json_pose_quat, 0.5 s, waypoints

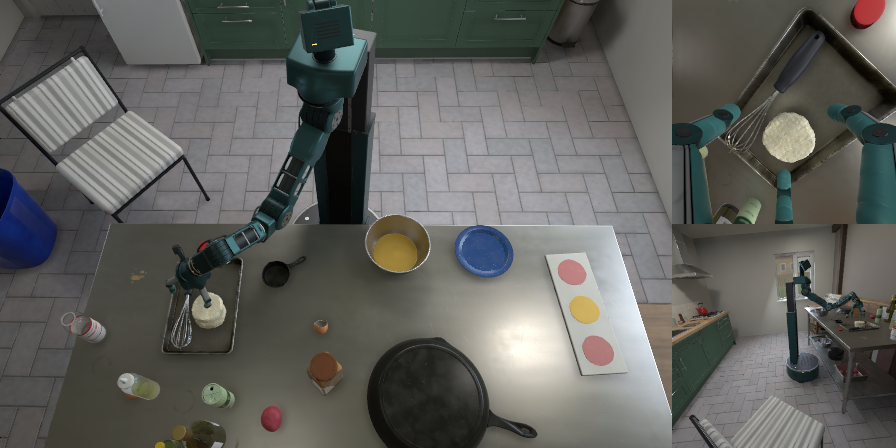R 638 -248 1014, 11 -21 -97, -44 86 -24, 113, tips 0 -65 152, 56 32 153, -56 32 153. Base. Camera 956 339 2306, -45 -16 -88, -29 96 -2
{"arm": {"position": [0.638, -0.248, 1.014], "rotation": [0.029, -0.232, 0.965, -0.118], "gripper": 0.113, "thumb": [0.000, -0.065, 0.152], "index": [0.056, 0.032, 0.153], "middle": [-0.056, 0.032, 0.153]}, "base": [0.000, 0.000, 0.000]}

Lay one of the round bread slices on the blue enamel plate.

{"arm": {"position": [0.667, -0.215, 1.026], "rotation": [0.027, -0.288, 0.953, -0.089], "gripper": 0.115, "thumb": [0.000, -0.066, 0.152], "index": [0.057, 0.034, 0.153], "middle": [-0.057, 0.033, 0.152]}}
